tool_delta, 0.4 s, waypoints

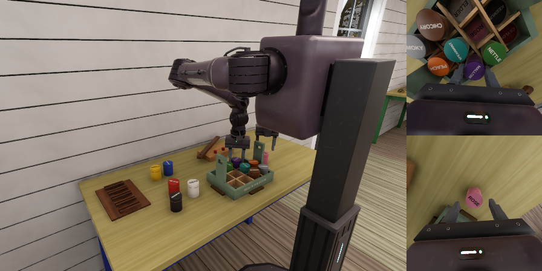R 316 485 1058, 0 100 0, 99 0 -14, 68. L 156 503 953, 0 100 0, -99 0 15, 46. Base. Camera 575, 0 37 93, 100 0 0

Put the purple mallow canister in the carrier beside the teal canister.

R500500500500500500500 L500500506500500500515 B500500500
